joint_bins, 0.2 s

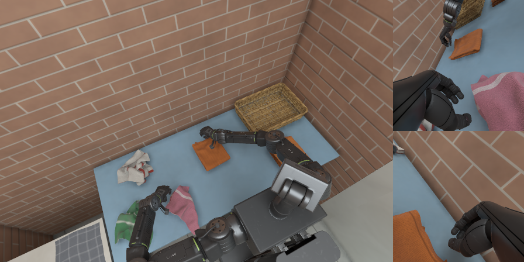R joints 64 13 -92 58 20 -27 64, 678 7 63, 29 12 -95, 87 37 32, 5, tips 13 30 104, 17 48 105, 4 48 105, -10 49 102, -23 51 92. L joints 59 94 -85 117 101 -33 -35, 390 356 143, 0 0 -100, -70 71 0, 26, tips 13 -20 104, 18 -58 105, 3 -59 105, -11 -59 102, -24 -60 92. Torso joints 778. Base. Camera -11 277 1328, 50 -17 -85, -42 -90 -7

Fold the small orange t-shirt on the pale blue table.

137 131 120 132 152 129 114 18 128 128 128 128 128 128 128 128 128 128 128 128 128 128 128 128 128 128 128 128 128 128 83 128 128 128 128 128 128 128 128 128 128 128 128 128 128 128 128 128 128 128
